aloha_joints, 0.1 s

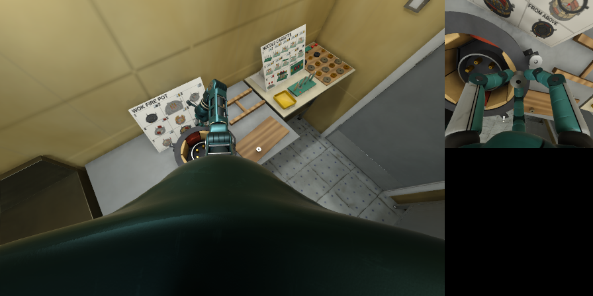R joints -1 38 57 37 -107 69, 567 77 182, 8 1 -100, 47 -88 3, 21, tips 0 -20 151, 16 9 151, -16 9 151. Torso joints 839. Base. Camera 90 -1 911, 41 -1 -91, -2 -100 0
[-0.024, 0.665, 0.989, 0.653, -1.865, 1.207, 0.14, 0.000, -0.020, 0.151, 0.016, 0.009, 0.151, -0.016, 0.009, 0.151, 0.839, 0.000, 0.000, 0.000]

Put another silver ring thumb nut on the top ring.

[-0.023, 0.663, 0.994, 0.654, -1.867, 1.207, 0.05, 0.000, 0.009, 0.132, -0.014, -0.014, 0.127, 0.012, -0.012, 0.130, 0.839, 0.000, 0.000, 0.107]
